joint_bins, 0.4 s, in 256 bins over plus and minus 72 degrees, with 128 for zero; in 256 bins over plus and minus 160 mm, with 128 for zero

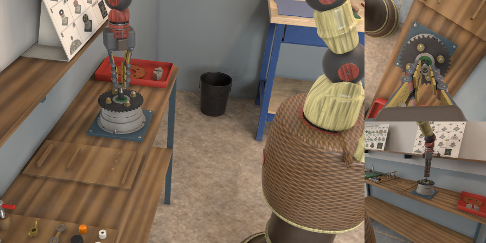R joints 4 28 25 71 2 57 -124, 690 -12 167, 0 0 -100, 87 49 0, 18. Torso joints 246. Base. Camera 373 1166 800, 7 -84 -54, -99 -12 6

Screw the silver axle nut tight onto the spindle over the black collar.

128 129 129 128 128 126 128 24 128 128 128 128
